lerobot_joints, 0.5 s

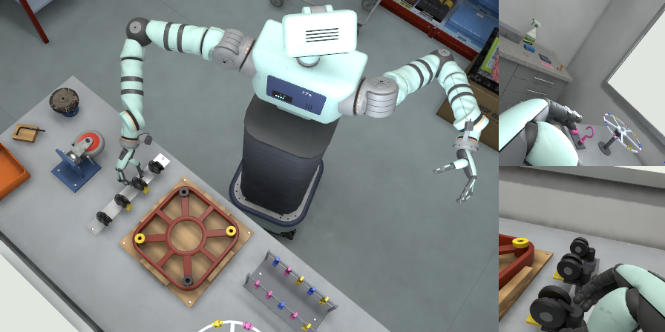R joints 10 88 -28 109 57 -25 92, 476 -398 904, 26 52 -81, 89 -45 0, 31, tips 13 17 105, 18 61 106, 4 61 105. L joints -63 35 81 138 120 -39 81, 218 496 1186, 85 -50 -19, -48 -87 12, 81, tips 13 10 103, 18 -89 104, 3 -89 105. Torso joints 260. Base. Camera 858 117 2313, -38 -12 -92, -39 92 4
{"right_j1.pos": 10.1, "right_j2.pos": 87.9, "right_j3.pos": -27.7, "right_j4.pos": 109.0, "right_j5.pos": 57.1, "right_j6.pos": -25.0, "right_j7.pos": 92.1, "right_grip.pos": 39, "right_thumb_x.pos": 12.9, "right_thumb_y.pos": 16.9, "right_thumb_z.pos": 104.7, "right_index_x.pos": 17.5, "right_index_y.pos": 60.8, "right_index_z.pos": 105.6, "right_middle_x.pos": 3.5, "right_middle_y.pos": 61.0, "right_middle_z.pos": 105.3, "left_j1.pos": -63.4, "left_j2.pos": 35.1, "left_j3.pos": 80.7, "left_j4.pos": 137.9, "left_j5.pos": 120.4, "left_j6.pos": -38.8, "left_j7.pos": 80.6, "left_grip.pos": 100, "left_thumb_x.pos": 12.7, "left_thumb_y.pos": 10.3, "left_thumb_z.pos": 103.3, "left_index_x.pos": 17.8, "left_index_y.pos": -89.0, "left_index_z.pos": 104.3, "left_middle_x.pos": 3.4, "left_middle_y.pos": -89.5, "left_middle_z.pos": 105.3, "t1.pos": 260.1, "forward.pos": 0.0, "left.pos": 0.0, "turn_left.pos": 0.0}

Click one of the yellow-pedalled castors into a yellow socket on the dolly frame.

{"right_j1.pos": 10.3, "right_j2.pos": 88.0, "right_j3.pos": -28.0, "right_j4.pos": 108.8, "right_j5.pos": 57.4, "right_j6.pos": -24.9, "right_j7.pos": 91.8, "right_grip.pos": 22, "right_thumb_x.pos": 12.9, "right_thumb_y.pos": 24.0, "right_thumb_z.pos": 104.7, "right_index_x.pos": 17.5, "right_index_y.pos": 51.8, "right_index_z.pos": 105.7, "right_middle_x.pos": 3.6, "right_middle_y.pos": 53.6, "right_middle_z.pos": 105.4, "left_j1.pos": -63.4, "left_j2.pos": 35.1, "left_j3.pos": 80.7, "left_j4.pos": 137.9, "left_j5.pos": 120.3, "left_j6.pos": -38.8, "left_j7.pos": 80.7, "left_grip.pos": 100, "left_thumb_x.pos": 12.7, "left_thumb_y.pos": 10.2, "left_thumb_z.pos": 103.3, "left_index_x.pos": 17.8, "left_index_y.pos": -89.0, "left_index_z.pos": 104.3, "left_middle_x.pos": 3.4, "left_middle_y.pos": -89.4, "left_middle_z.pos": 105.3, "t1.pos": 260.1, "forward.pos": 0.0, "left.pos": -0.1, "turn_left.pos": 0.0}
